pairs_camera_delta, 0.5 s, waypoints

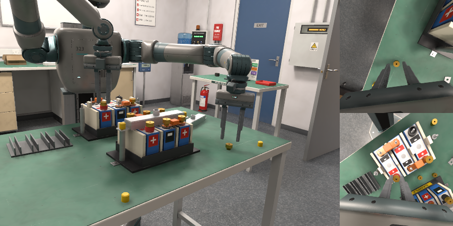R -253 -50 1026, -5 96 27, 100 5 2, 25. L 220 86 980, -6 96 26, -95 -13 27, 44. Base. Camera 378, 5 -96 -26

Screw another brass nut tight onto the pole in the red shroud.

R: position x=+0 y=-1 z=+0 rotation rx=-0.3 ry=-1.1 rz=-0.2 grip=+15 | L: position x=+1 y=+0 z=+0 rotation rx=+0.0 ry=+0.1 rz=+0.2 | base forward=+0 left=-1 turn_left=+0.0
